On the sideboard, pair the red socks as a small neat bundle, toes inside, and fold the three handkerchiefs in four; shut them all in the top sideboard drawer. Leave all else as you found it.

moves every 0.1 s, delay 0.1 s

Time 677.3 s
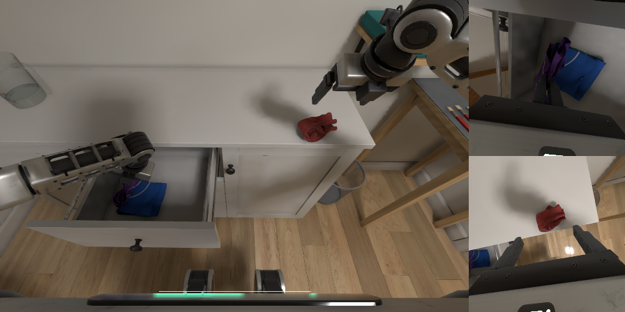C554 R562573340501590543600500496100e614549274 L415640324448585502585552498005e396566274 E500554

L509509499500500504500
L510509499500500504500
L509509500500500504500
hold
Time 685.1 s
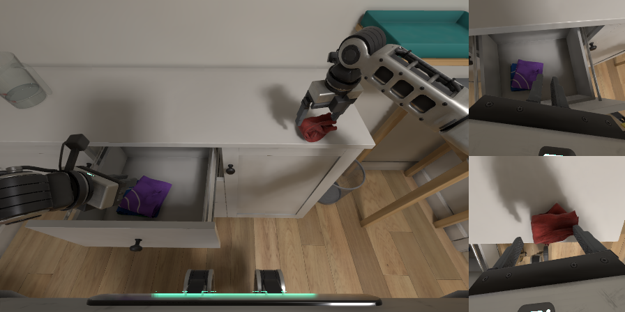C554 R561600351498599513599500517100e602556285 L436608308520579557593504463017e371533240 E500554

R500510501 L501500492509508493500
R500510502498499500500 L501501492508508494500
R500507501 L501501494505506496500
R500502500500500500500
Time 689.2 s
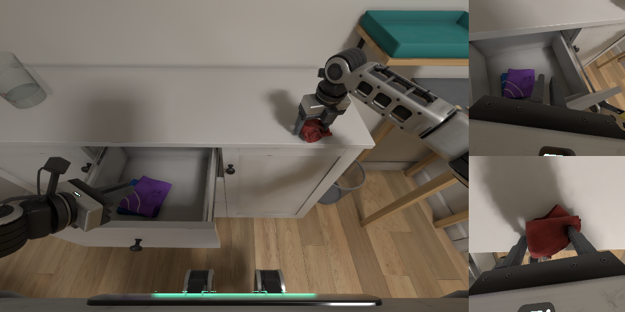C554 R560610352500600509598499517080e598559286 L437608304537567564587500450012e371526236 E500554

hold
R500502500499500501496
hold
R499502500499500500496
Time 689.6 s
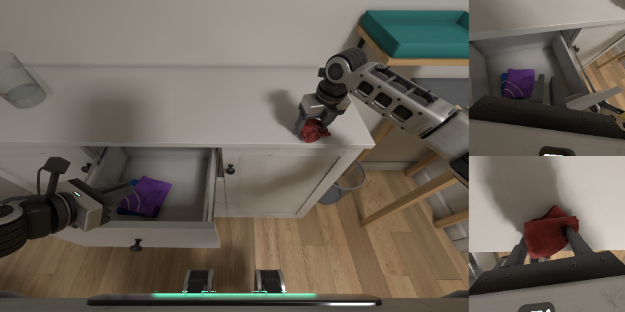C554 R560610352499600509598500517072e599559285 L437608304537567564587500450012e371526236 E500554

hold
R499502499500500501497
hold
hold
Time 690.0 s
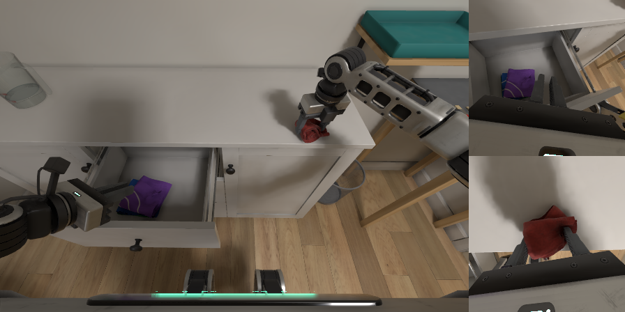C554 R560610352499600509598499517066e598559286 L437608304537567564587500450012e371526236 E500554

hold
R500502500500500500496
hold
R499502500499500500496
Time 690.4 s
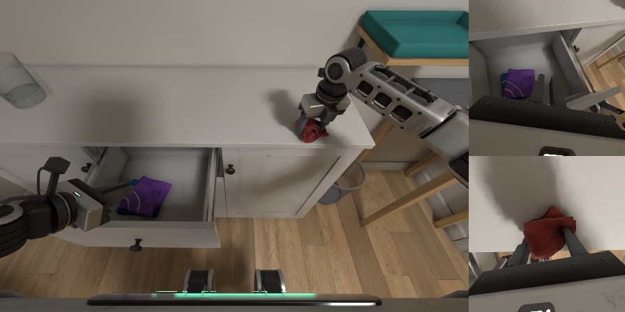C554 R560610352499600509599499517062e598559285 L437608304537567564587500450012e371526236 E500554

hold
R499502499500499501497
R500502499
R500502499500500501496
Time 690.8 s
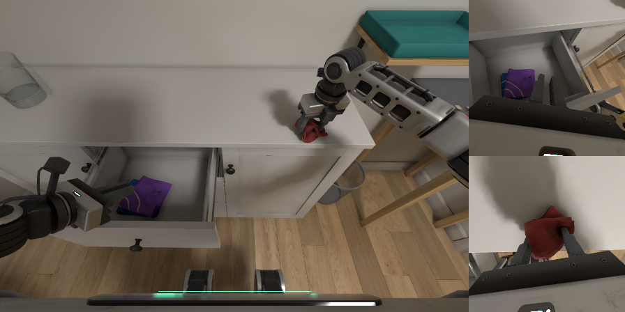C554 R560610352499600509598499518056e598559286 L437608304537567564587500450012e371526236 E500554

hold
R499502500499500500496
hold
hold
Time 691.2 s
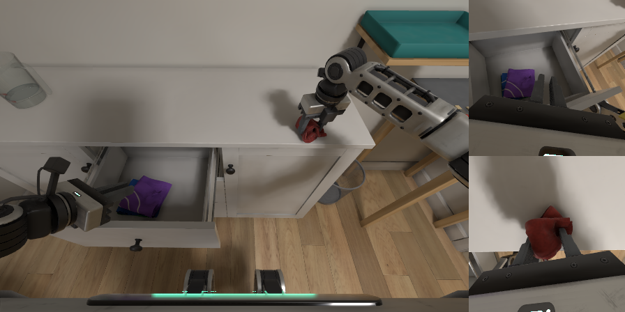C554 R560610352499600509598500518049e598559286 L437608304537567564587500450012e371526236 E500554

hold
R500502499500500501496
hold
R500503500500500500496
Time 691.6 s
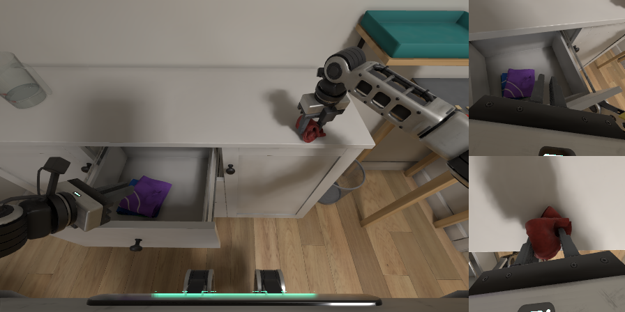C554 R560610352499600509598500518045e598559286 L437608304537567564587500450012e371526236 E500554

hold
R500502499499500500497
R500502499
R500502500500500501496
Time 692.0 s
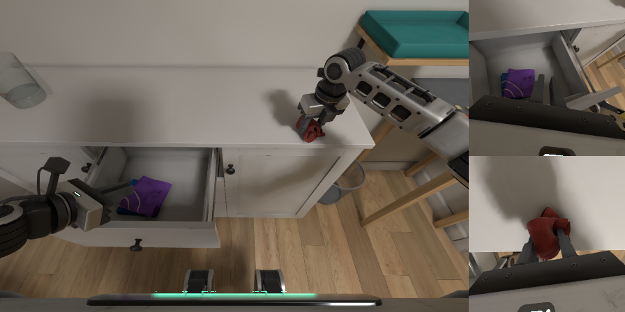C554 R560610352499600509598499518040e598559286 L437608304537567564587500450012e371526236 E500554

hold
R500503499500500500496
R500503499499500500500
R500503499499500500497
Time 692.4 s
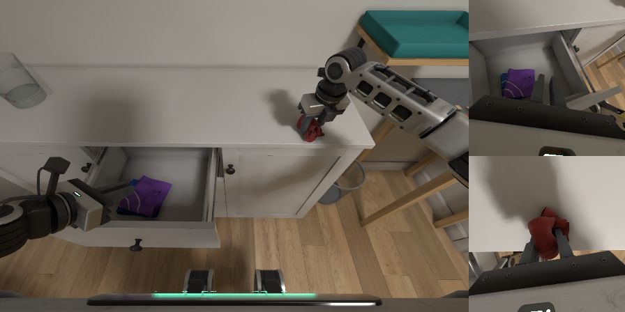C554 R560610352499600509598500518033e598559285 L437608304537567564587500450012e371526236 E500554

hold
hold
hold
R500503500500500500496
hold
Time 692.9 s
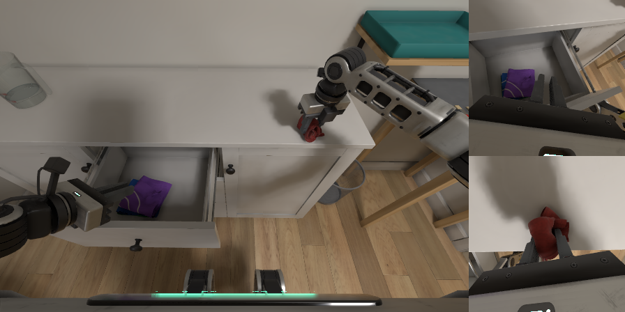C554 R560610352499600509598500517032e598559286 L437608304537567564587500450012e371526236 E500554

R499503499499500501496
hold
R500503500500500500496
hold
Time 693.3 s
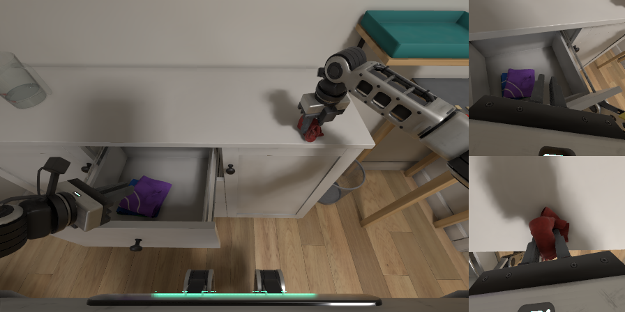C554 R560610352498600509599500517027e598559286 L437608304537567564587500450012e371526236 E500554

R500503499500500500496
hold
hold
hold
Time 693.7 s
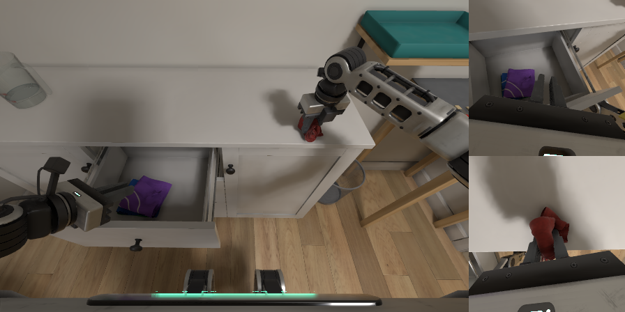C554 R560610352499600509599500517022e598559285 L437608304537567564587500450012e371526236 E500554

R500503500499499500496
hold
hold
hold
R500503499500500500496
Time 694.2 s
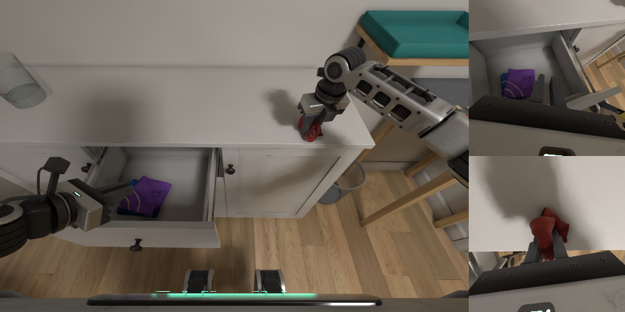C554 R560610352499600509598500518021e598559286 L437608304537567564587500450012e371526236 E500554

hold
hold
hold
R500503500499500500496
hold
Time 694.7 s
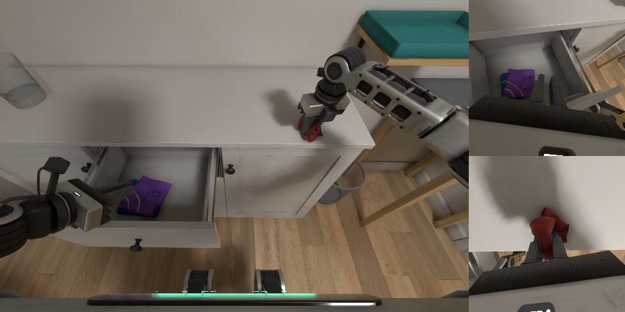C554 R560610352499600509598499518019e598559286 L437608304537567564587500450012e371526236 E500554

R500504499500500500506
hold
hold
R500503500499500501500
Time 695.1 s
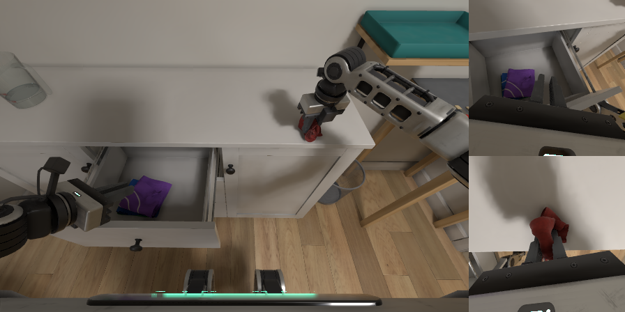C554 R560610352499600510598499518018e598559286 L437608304537567564587500450012e371526236 E500554

hold
hold
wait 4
R500499499500501500500
R500495499501501500500
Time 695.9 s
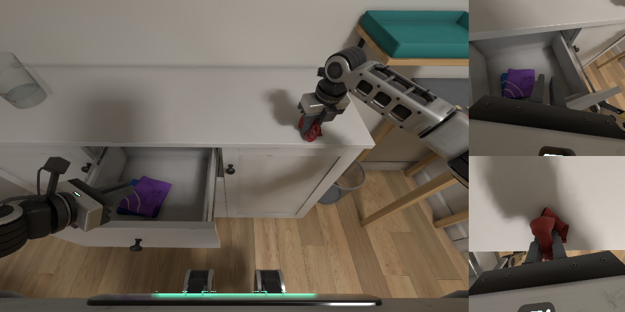C554 R560610352498600509598500518018e598559286 L437608304537567564587500450012e371526236 E500554

R499493499501501500506
R499491499501502500500
R499490499502502500506
R499489499502502500500
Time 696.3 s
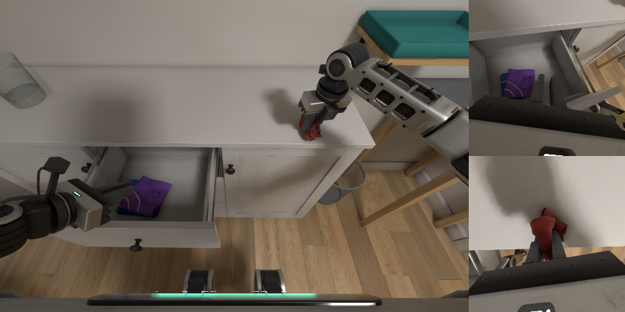C554 R559607351499599510599500515017e599559285 L437608303537567564587500450012e371526236 E500554

R496486497503504501500
R492482496505506501500
R491481494505507500500
R490480494505508500500
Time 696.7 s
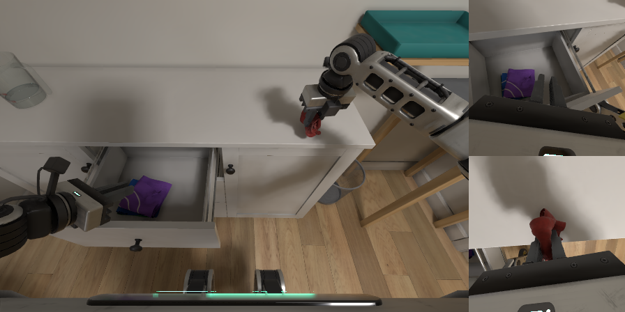C554 R557601350499599516600500510016e601558284 L437608303537567564587500450012e371526236 E500554

R490480494506508500500e503496500
R491482494505507501500e503495501
R495489496503505501500
R499497499501502500500
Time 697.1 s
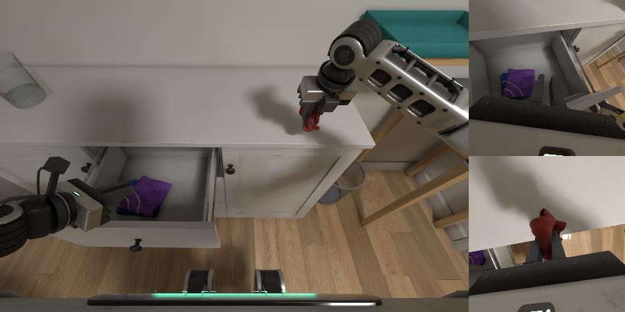C554 R553592348500597524600500498016e602556284 L437608303537567564587500450012e371526236 E500554

R500500500500500500506
hold
hold
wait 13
B501500503
